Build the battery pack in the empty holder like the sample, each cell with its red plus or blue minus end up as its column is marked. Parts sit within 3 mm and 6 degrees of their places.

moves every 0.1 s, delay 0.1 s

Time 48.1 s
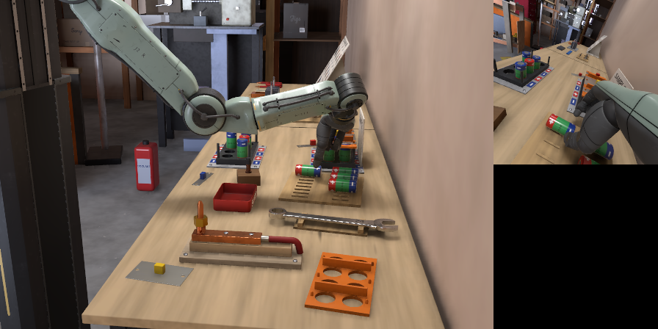C518 R546611614476596512523493597024t520526648i520586650m508552589r487548580e473570575

hold
hold
hold
R499508501
R499516501501501500500
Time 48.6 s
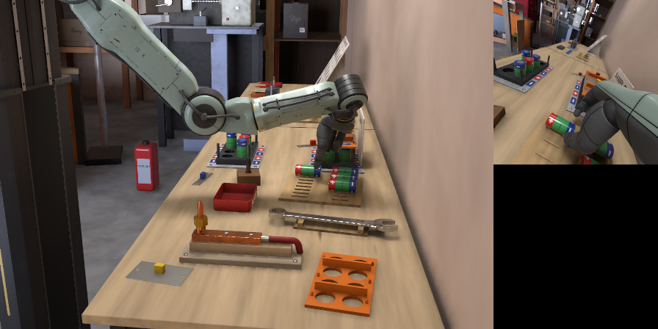C518 R547611614477596512523493597024t520526648i520586650m508552589r487548580e472570576

R499517500
R500513500
R500507500
hold
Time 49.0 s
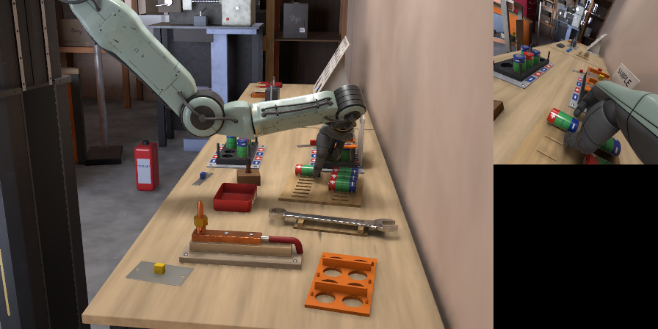C518 R546618615476596513524492597024t520526648i520586650m508552589r487548580e472571575

hold
Rt499501501i500497500
Rt500504501i501494500
Rt500505500i501494500
Rt500506500i500494500
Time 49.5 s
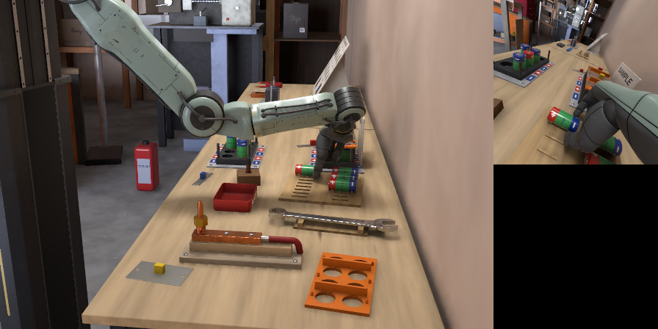C518 R546618615477596513524492597019t520529649i520582650m508552589r487548580e472571575

Rt500506500i500494500
Rt500501500i500499500
Rt500507498i501492498m500500499r500500499
Rt501515496i502484495m500500496r500500496
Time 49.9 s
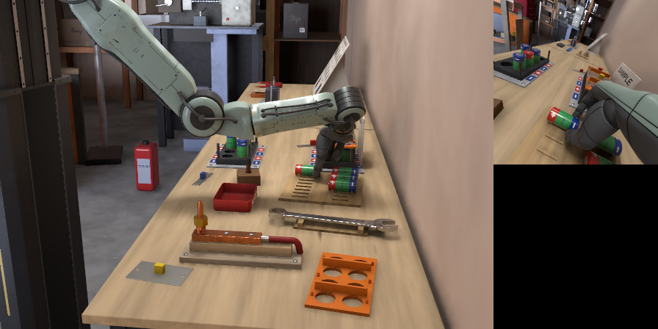C518 R546618615477596513524492597015t520531649i520579651m508552590r487548580e472571575

Rt501521494i503479493
Rt502520494m500500496r500500496
Rt502521494i504479493m500500496r500500497
Rm500500496r500500497
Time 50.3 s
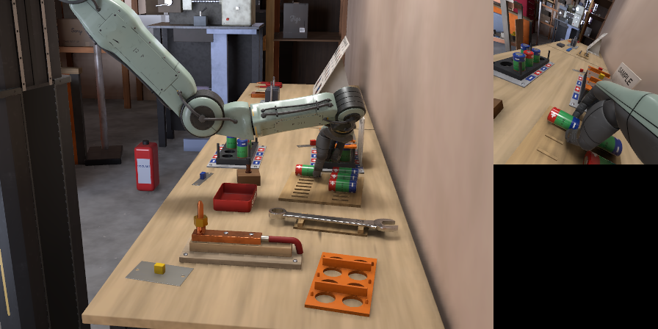C518 R546618615477596513524492597013t520533649i520578650m508552585r487548575e472571575

Rm500500496r500501497
hold
R500498500m500500496r500501497
R499493501500500499500
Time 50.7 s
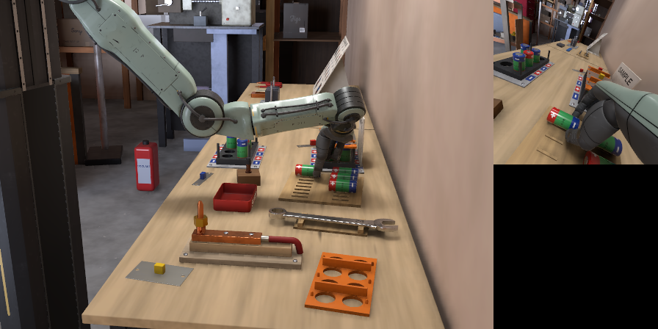C518 R546618615477596513524492597013t520533649i522578650m508552580r487549571e472571575

R498487502500500498500m500501497r500501497
R495483506499499495500
R492481511499498491500
R488480516499498488500t503521494m500501499r500501499
